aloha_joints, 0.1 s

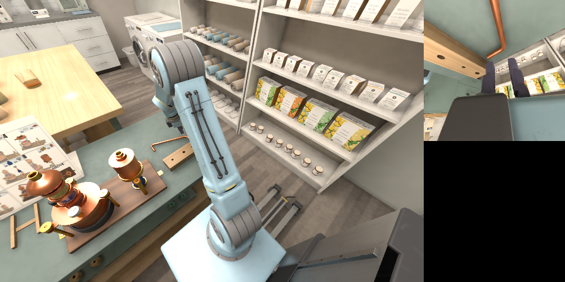R joints 8 34 -2 106 -29 51 -77, 534 -118 74, -8 -19 -98, 91 -41 1, 22. Torso joints 418. Base. Camera -1 134 643, 51 -43 -75, -65 -76 0
[0.144, 0.592, -0.028, 1.848, -0.507, 0.895, -1.347, 0.31, 0.418, 0.000, 0.000, 0.000]

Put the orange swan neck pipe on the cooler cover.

[0.093, 0.637, -0.016, 1.813, -0.509, 0.899, -1.309, 0.31, 0.418, 0.000, 0.000, 0.000]
